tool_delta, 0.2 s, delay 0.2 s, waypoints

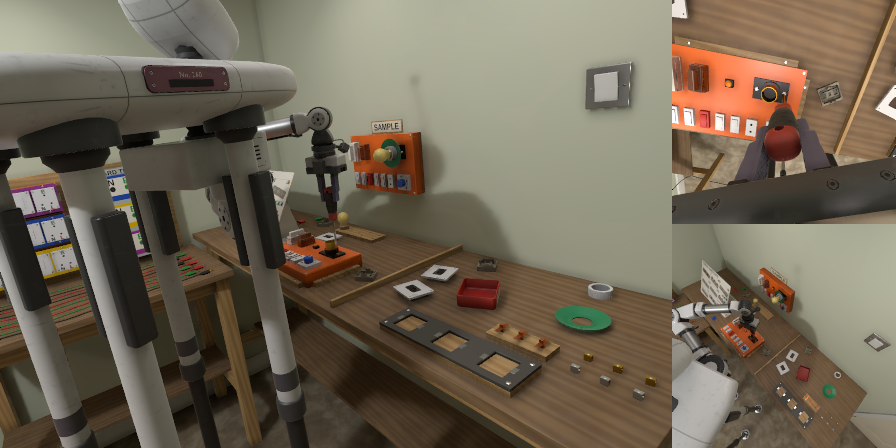R -48 236 1174, 0 100 0, 86 0 -52, 31. Base. Camera 465, -3 26 96, 99 13 0

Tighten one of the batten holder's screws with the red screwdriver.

R500501500500500402490 B500500500
